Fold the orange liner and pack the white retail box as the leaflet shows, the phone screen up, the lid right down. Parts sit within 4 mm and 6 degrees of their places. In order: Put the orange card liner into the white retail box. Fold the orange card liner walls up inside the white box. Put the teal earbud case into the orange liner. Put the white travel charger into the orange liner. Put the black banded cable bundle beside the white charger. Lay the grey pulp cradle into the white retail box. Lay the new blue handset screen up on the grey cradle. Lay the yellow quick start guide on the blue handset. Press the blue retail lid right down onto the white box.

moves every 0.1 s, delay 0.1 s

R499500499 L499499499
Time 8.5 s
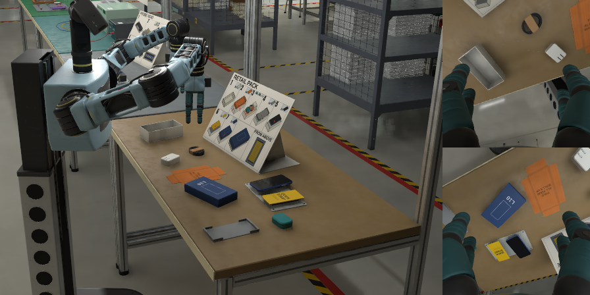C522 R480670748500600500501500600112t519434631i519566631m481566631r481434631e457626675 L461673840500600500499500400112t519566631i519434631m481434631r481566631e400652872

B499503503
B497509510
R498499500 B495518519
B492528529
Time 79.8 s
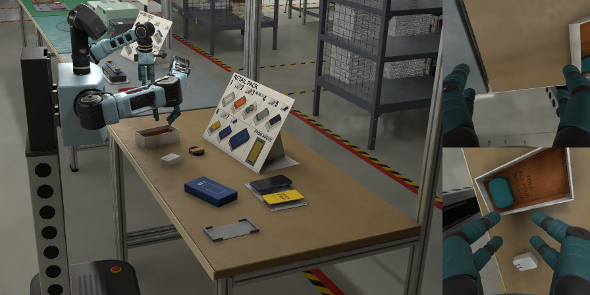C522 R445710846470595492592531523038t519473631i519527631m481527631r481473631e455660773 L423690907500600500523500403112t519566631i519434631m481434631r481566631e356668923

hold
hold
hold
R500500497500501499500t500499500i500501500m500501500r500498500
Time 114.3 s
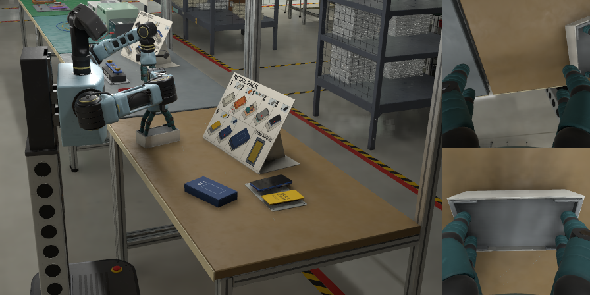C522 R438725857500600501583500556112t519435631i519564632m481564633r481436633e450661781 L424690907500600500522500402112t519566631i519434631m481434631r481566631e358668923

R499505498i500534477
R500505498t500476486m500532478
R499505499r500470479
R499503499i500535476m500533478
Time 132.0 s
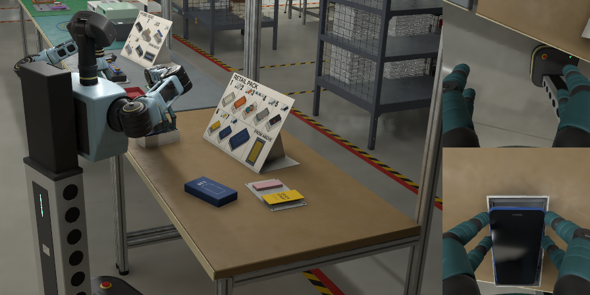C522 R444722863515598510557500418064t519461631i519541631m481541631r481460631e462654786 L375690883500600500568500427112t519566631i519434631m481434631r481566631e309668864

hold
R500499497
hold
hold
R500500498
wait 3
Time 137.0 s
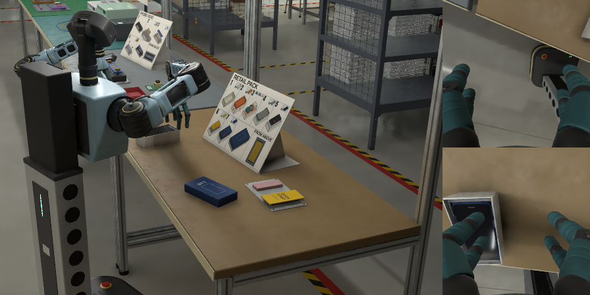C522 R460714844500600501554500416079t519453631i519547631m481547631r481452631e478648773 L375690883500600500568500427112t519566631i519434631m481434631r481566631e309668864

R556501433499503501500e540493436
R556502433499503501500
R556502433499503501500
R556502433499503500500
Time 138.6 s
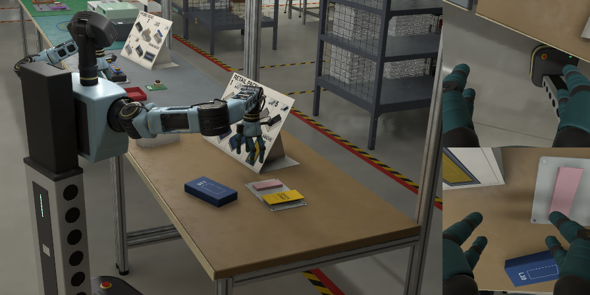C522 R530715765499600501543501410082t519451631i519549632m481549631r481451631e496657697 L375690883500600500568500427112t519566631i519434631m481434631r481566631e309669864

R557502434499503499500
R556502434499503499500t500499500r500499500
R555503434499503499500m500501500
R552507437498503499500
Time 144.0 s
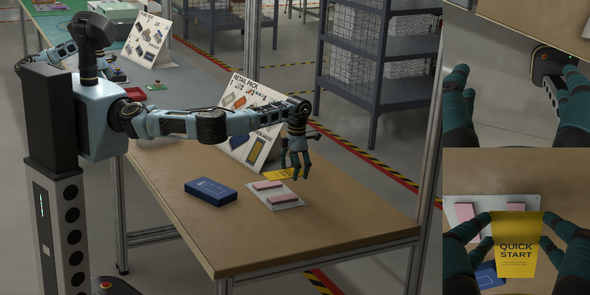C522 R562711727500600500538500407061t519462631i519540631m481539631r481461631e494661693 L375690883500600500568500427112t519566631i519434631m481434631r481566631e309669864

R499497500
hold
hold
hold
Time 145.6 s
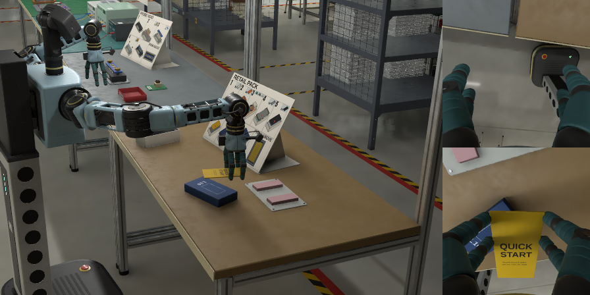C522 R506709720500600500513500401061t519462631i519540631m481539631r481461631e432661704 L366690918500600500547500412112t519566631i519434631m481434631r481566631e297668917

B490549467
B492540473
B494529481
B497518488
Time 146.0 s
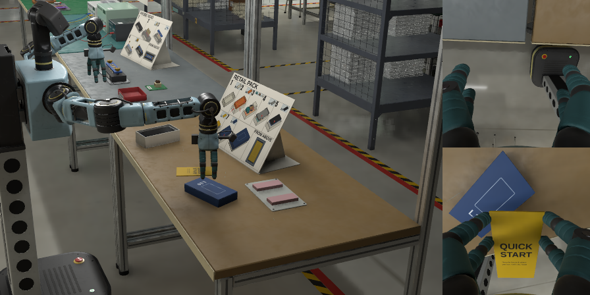C522 R488709721500600499505499400061t519462631i519540631m481539631r481461631e413661711 L364690930500600500540500408112t519566631i519434631m481434631r481566631e297668934

hold
hold
hold
hold
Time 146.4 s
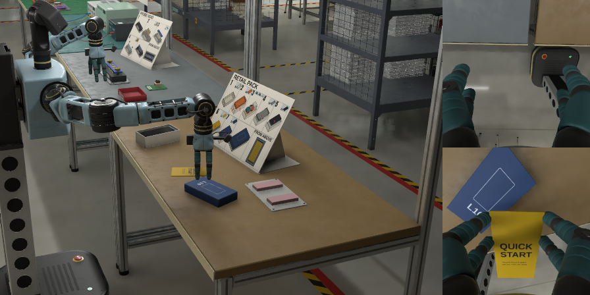C522 R488710720500600500504500400061t519462631i519540631m481539631r481461631e412661712 L365690930500600500539500408112t519566631i519434631m481434631r481566631e297668935

hold
hold
hold
hold
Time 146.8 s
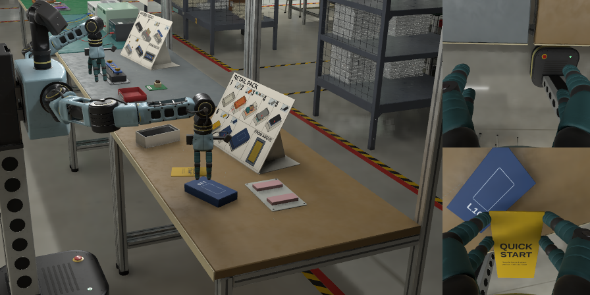C522 R487710721500600500504500400061t519462631i519540631m481539631r481461631e412661711 L365690930500600500539500408112t519566631i519434631m481434631r481566631e297669935

R495500512500499500500
R491500526500497499500
R484501546501495498500
R480502562501493498500
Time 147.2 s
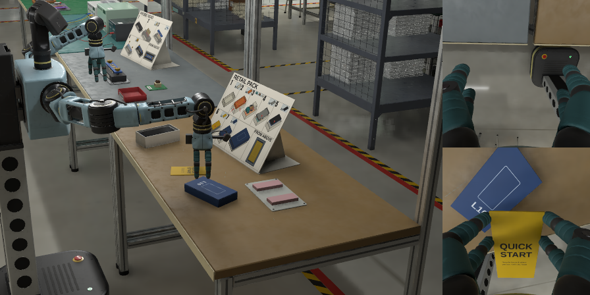C522 R485710727501600500506499400061t519462631i519540631m481539631r481461631e411661710 L365690930500600500539500408112t519566631i519434631m481434631r481566631e297669935

R476503573501492498500
R474503580501491498500
R473504583502490498500e510493510
R472504584502490499500
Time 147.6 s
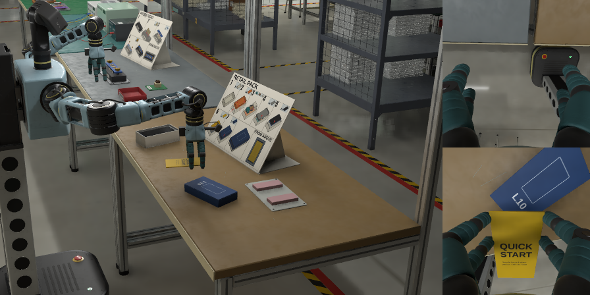C522 R479711750503600500515499401061t519462631i519540631m481539631r481461631e411661711 L365690930500600500539500408112t519566631i519434631m481434631r481566631e297668935

R472504584502490499500
R471504584502491499500
R471504584502490498500
R472504584502490498500e525487536
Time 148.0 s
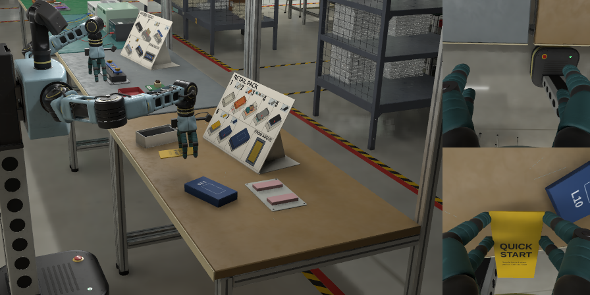C522 R471712776505600501525500403061t519462631i519540631m481539631r481461631e417658718 L365690930500600500539500408112t519566631i519434631m481434631r481566631e297668935

R472504584502490498500e526485542
R472504584502491498500e526485548
R472504584502491498500e525488553
R472504584502490498500e523490558
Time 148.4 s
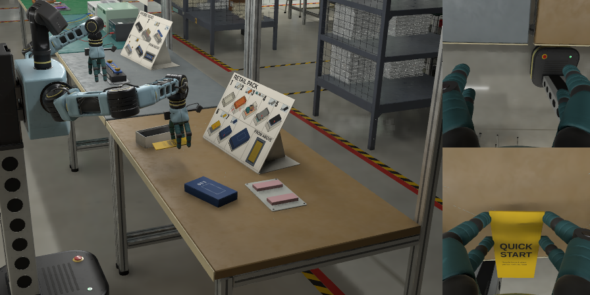C522 R463714802507600502535499406061t519462631i519540631m481539631r481461631e426654732 L365690931500600500539500408112t519566631i519434631m481434631r481566631e297668935

R472504584502490498500e520493562
R472504584502490498500e516494566
R472504584502490498500e511496569
R472504584502490498500e506499572
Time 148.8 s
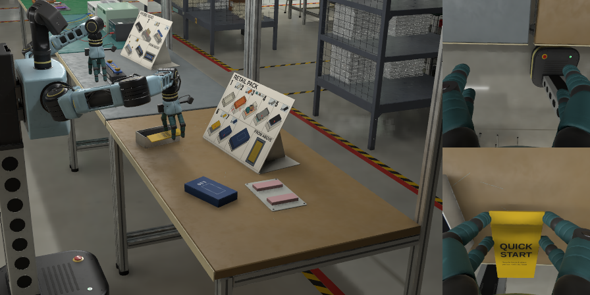C522 R455715828509600504544499410061t519462631i519540631m481539631r481461631e431651752 L365690931500600500539500408112t519566631i519434631m481434631r481566631e296668935

R472504584503490498500e501502574
R473504581503491497500e496505573
R476506570502492498500e492507564
R480508555502494498500e491508551
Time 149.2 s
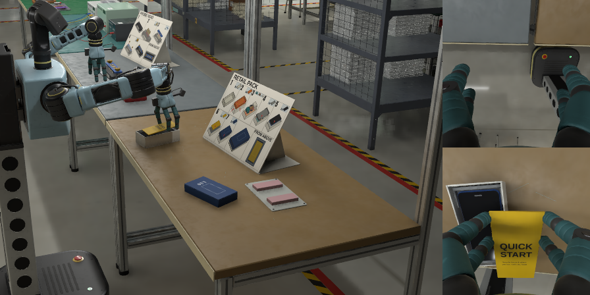C522 R448716850510599505552499415061t519462631i519540631m481539631r481461631e432652769 L365690931500600500539500408112t519566631i519434631m481434631r481566631e297669935

R487507535
R493504518
hold
hold
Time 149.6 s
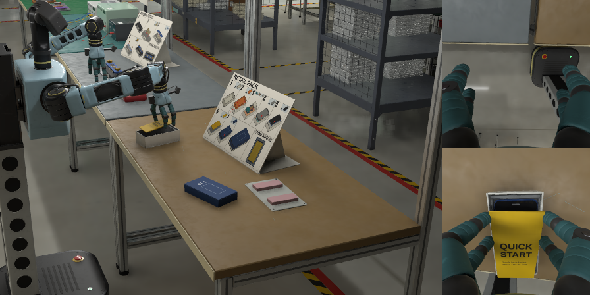C522 R444718862511599507556499417061t519462631i519540631m481539631r481461631e429654782 L365690931500600500539500408112t519566631i519434631m481434631r481566631e297669935

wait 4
R500500498
hold
hold
hold
R500505498500498500500
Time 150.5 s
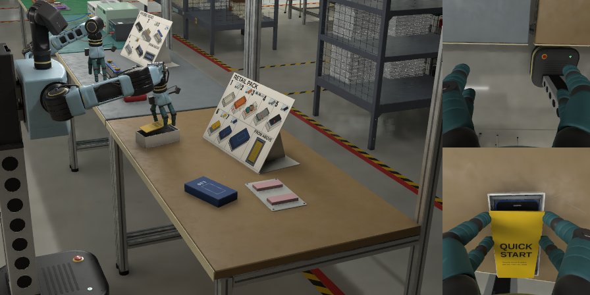C522 R444719862511599507556500417061t519462631i519540631m481539631r481461631e429654782 L365690931500600500539500408112t519566631i519434631m481434631r481566631e297669935

R501510498500497500500
R501512498
R500511499500498500500
R500507499
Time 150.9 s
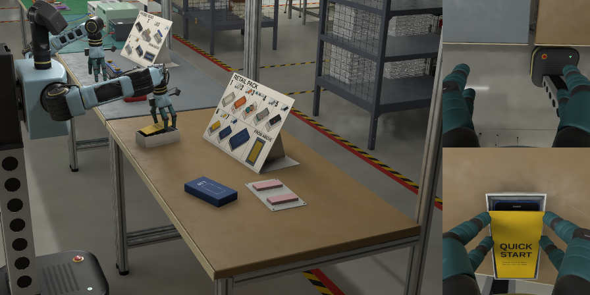C522 R444721862511599507557500418061t519462631i519540631m481539631r481461631e430655782 L365690931500600500539500408112t519566631i519434631m481434631r481566631e297669935

hold
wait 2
Rt500504500i500493500m500493500r500506500
Rt500501500i500501500m500501500r500501500
Rt500498500i500502500m500502500r500498500
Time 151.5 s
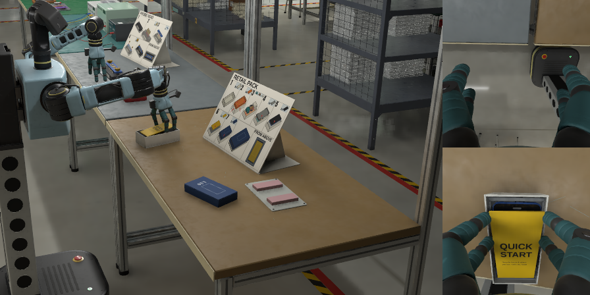C522 R445723862511599507558500419062t519462631i519540631m481539631r481461631e430656782 L365690931500600500539500408112t519566631i519434631m481434631r481566631e297669935

Rt500496500i500504500m500504500r500496500
Rt500493500i500505500m500505500r500493500
Rr500492500
Ri500501500m500502500r500496500
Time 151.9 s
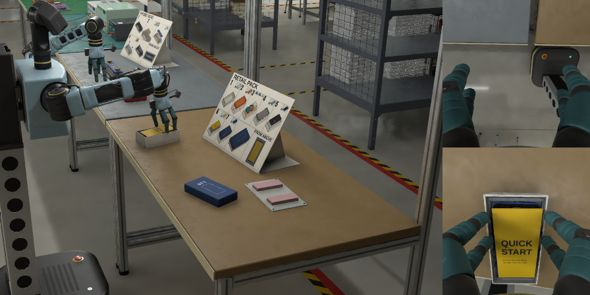C522 R445723862511599507558500419070t519458631i519544631m481543631r481458631e430656782 L365690931500600500539500408112t519566631i519434631m481434631r481566631e297669935

Rt500499500r500499500
hold
hold
R500484498
R501471494500501500500t500499500i500501500m500502500r500499500
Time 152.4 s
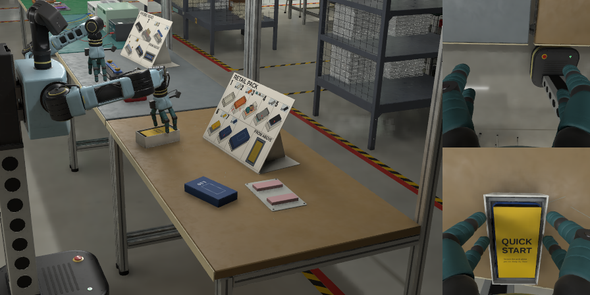C522 R445723862511599507558500419074t519455631i519545631m481545631r481454631e430656782 L365690931500600500539500408112t519566631i519434631m481434631r481566631e297669935

R508468476500507500500
R516475456500514501500t500497500i500503500m500503500r500498500e505484462
R523486438500520502500
R527494427500523503500t500497500i500504500m500503500r500497500
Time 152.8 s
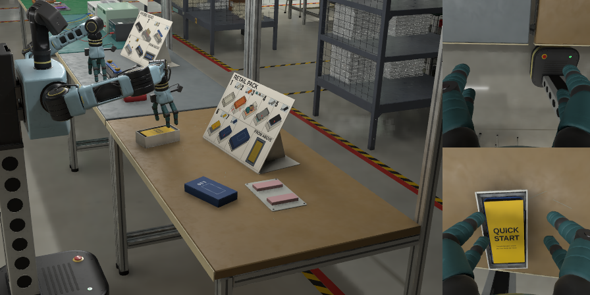C522 R448714852512599507549500413079t519452631i519547631m481547631r481453631e431651773 L365690931500600500539500408112t519566631i519434631m481434631r481566631e297669935

R529499422500524503500
R529501421500525503500t500497500i500503500m500503500r500496500e498500436
R529502420500525503500
R529502420500525503500t500497500i500503500m500504500r500496500
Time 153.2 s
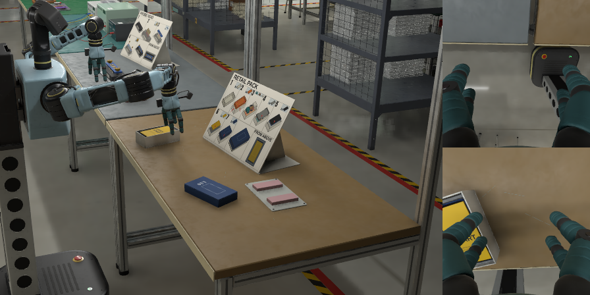C522 R456714831510599505528502404084t519450631i519550631m481550632r481450631e432651757 L365690931500600500539500408112t519566631i519434631m481434631r481566631e296669935

R529502420499525503500
R530503420499525503500t500497500i500504500m500504500r500497500
R530503420499526503500e483509452
R530503420500526503500t500496500i500504500m500503500r500497500e482508457
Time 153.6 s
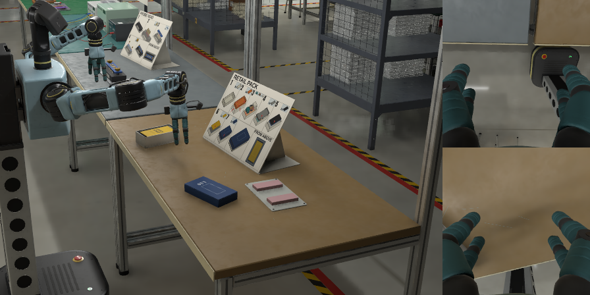C522 R467714804508600503499503400091t519446631i519554631m481554632r481446631e427654735 L365690931500600500539500408112t519566631i519434631m481434631r481566631e296669935

R530502420500526503500e481508461
R529502420500525503500t500497500i500503500m500503500r500496500e482509466
R529502419499525503500
R529503419499525502500t500497500i500503500m500503500r500497500
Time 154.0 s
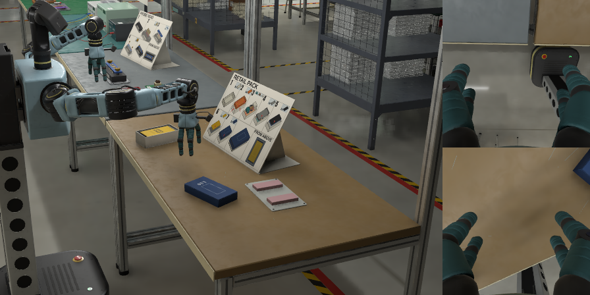C522 R476715780505600502472503404098t519443631i519557631m481557632r481443631e421656723 L365690931500600500539500408112t519566631i519434631m481434631r481566631e296669935

R529503419499525502500r500498500
R529503420499525502500t500497500i500503500m500503500r500497500
R530503420499526503500
R529504422499525502500t500498500i500502500m500503500r500498500e499502498
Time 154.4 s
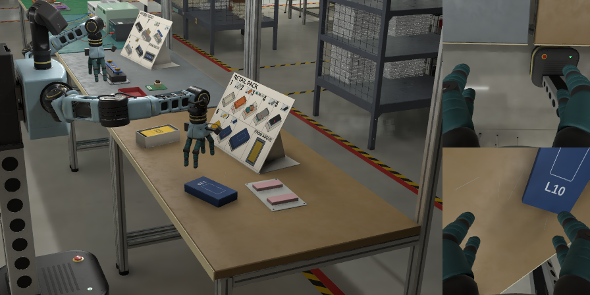C522 R485716756502600501448502415105t519439631i519560631m481560631r481439631e417660718 L365690930500600500539500408112t519566631i519434631m481434631r481566631e296669935

R525509430499523502500
R520516442499519501500i500501500r500499500
R513523460
R508527476499507500500
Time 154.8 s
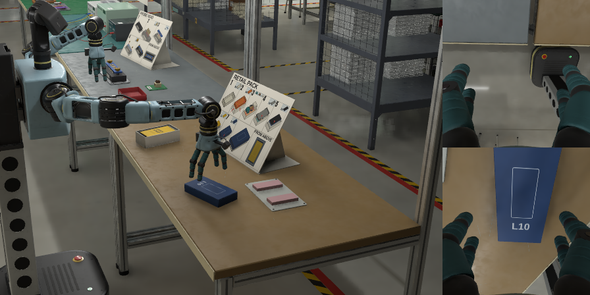C522 R492720737500600501430500428108t519438631i519562631m481562631r481438631e418661718 L365690930500600500539500408112t519566631i519434631m481434631r481566631e296669935

R504522488
R501513495
hold
hold
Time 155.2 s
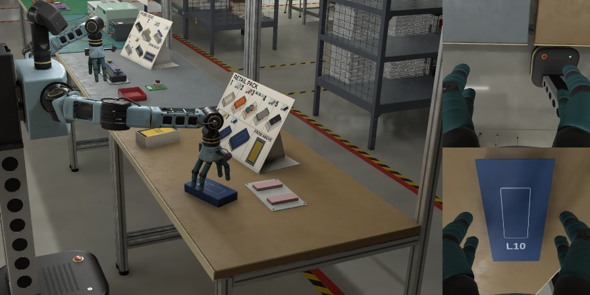C522 R494725734500600500429500430108t519438631i519562631m481562631r481438631e419662719 L365690930500600500539500408112t519566631i519434631m481434631r481566631e296669935

hold
hold
hold
hold
R499499501
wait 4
R499501500
R499503500
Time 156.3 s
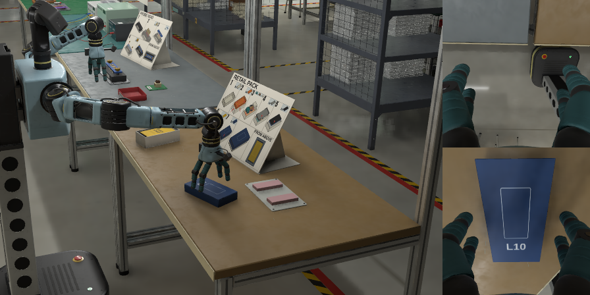C522 R494726734500600500429500430108t519438631i519562631m481562631r481438631e419663719 L365690930500600500539500408112t519566631i519434631m481434631r481566631e297669935

R499505500
R499506500
R499507500
R499507500
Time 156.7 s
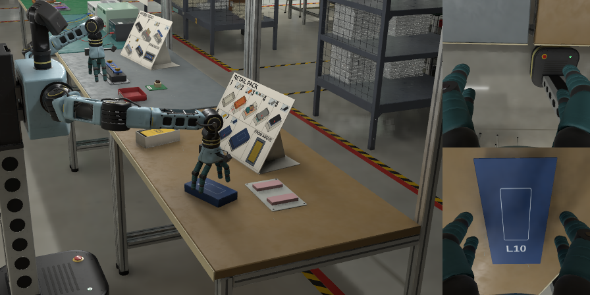C522 R494727734500600500429500430108t519438631i519562631m481562631r481438631e419663719 L365690930500600500539500408112t519566631i519434631m481434631r481566631e297669935

R499507500
R499507500
R499507500
R499508500
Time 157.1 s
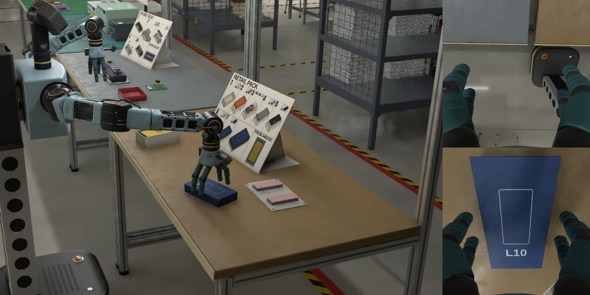C522 R494730734500600500429500430108t519438631i519562631m481562631r481438631e419664719 L365690930500600500539500408112t519566631i519434631m481434631r481566631e296669935

R499507500
R499507500
R499505500
hold
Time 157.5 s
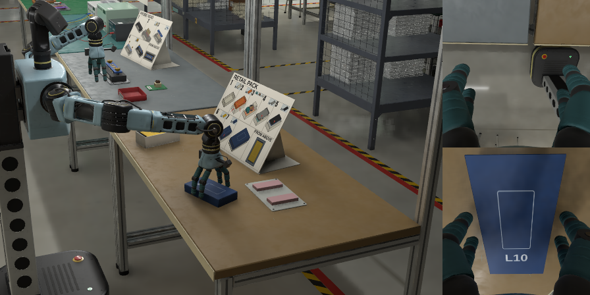C522 R494732734500600500429500430108t519438631i519562631m481562631r481438631e419665719 L365690930500600500539500408112t519566631i519434631m481434631r481566631e296669935

hold
hold
Rt500504500i500497500m500497500r500504500
Rt500512500i500488500m500489500r500512500
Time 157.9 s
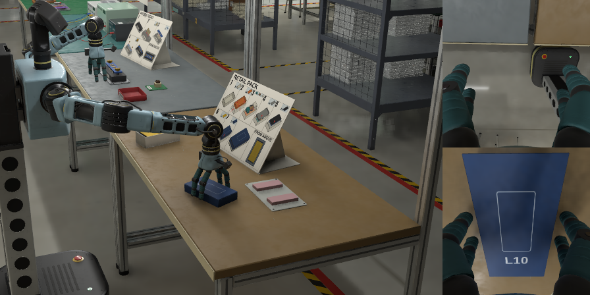C522 R494733734500600500429500430106t519439631i519561631m481562632r481439631e419665719 L365690930500600500539500408112t519566631i519434631m481434631r481566631e296669935

Rt500512500r500512500
Rt500510500i500489500m500490500r500511500
Rt500499500i500501500m500497500r500504500
Rt500502500i500497500
Rt500505501i500492501m500494501r500506501
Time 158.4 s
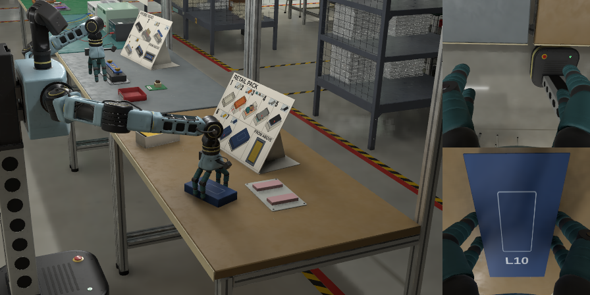C522 R494733734500600500429500430087t519450631i519552631m481552632r481449631e419665719 L365690930500600500539500408112t519566631i519434631m481434631r481566631e296669935

Ri500492501r500507501
hold
Rt500504500
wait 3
R499483501
R497467503
R493452513500497500500
R487448525500493500500e494483496
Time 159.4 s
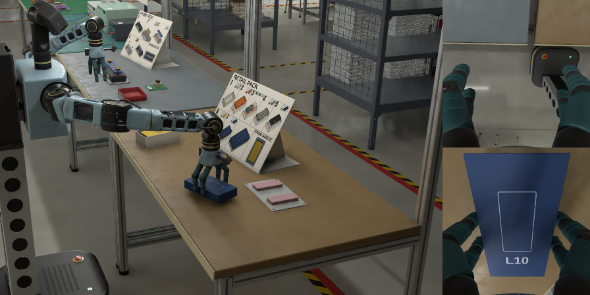C522 R493728735500600500429500430086t519450631i519552631m481552632r481450631e419664719 L365690930500600500539500408112t519566631i519434631m481434631r481566631e296669935

R478457544499486499500
R470470560498480499500
R464484572498476500500
R462492577498474500500
